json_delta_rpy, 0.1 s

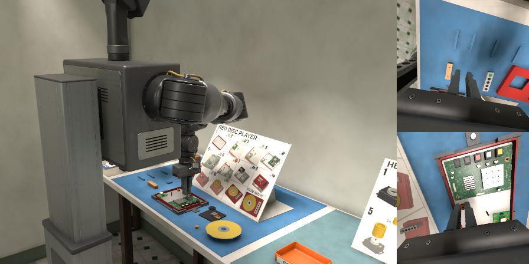R 395 103 27, 0 0 -100, -100 8 0, 10. L 398 322 102, 0 0 -100, 100 -8 0, 14. Base. Camera -483 -906 622, 66 71 -25, 73 -68 1

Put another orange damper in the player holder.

{"right": {"position": {"x": 0.0, "y": 0.1, "z": -2.4}, "grip": 0.00}}
